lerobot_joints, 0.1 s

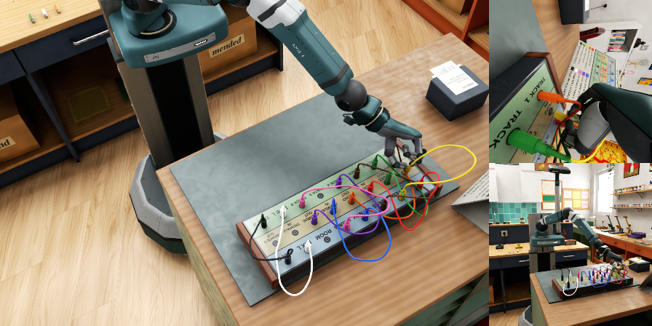R joints -35 63 70 -11 -61, 712 437 94, 74 -12 -67, 17 98 1, 1, tips 16 35 107, 19 57 108, 7 45 63. Torso joints 706. Base. Camera 1245 -135 1147, -56 16 -81, 38 92 -7
{"j1.pos": -35.5, "j2.pos": 63.2, "j3.pos": 70.2, "j4.pos": -11.5, "j5.pos": -61.3, "grip.pos": 1, "thumb_x.pos": 15.6, "thumb_y.pos": 35.0, "thumb_z.pos": 107.0, "index_x.pos": 18.6, "index_y.pos": 56.9, "index_z.pos": 108.1, "middle_x.pos": 6.8, "middle_y.pos": 45.0, "middle_z.pos": 63.0, "t1.pos": 705.7, "forward.pos": 0.0, "left.pos": 0.0, "turn_left.pos": 0.0}

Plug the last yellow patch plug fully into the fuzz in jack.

{"j1.pos": -35.5, "j2.pos": 64.3, "j3.pos": 69.6, "j4.pos": -11.3, "j5.pos": -61.5, "grip.pos": 0, "thumb_x.pos": 20.7, "thumb_y.pos": 58.9, "thumb_z.pos": 90.7, "index_x.pos": 23.4, "index_y.pos": 33.8, "index_z.pos": 91.2, "middle_x.pos": 6.8, "middle_y.pos": 45.1, "middle_z.pos": 62.7, "t1.pos": 705.0, "forward.pos": 0.0, "left.pos": 0.0, "turn_left.pos": 0.0}
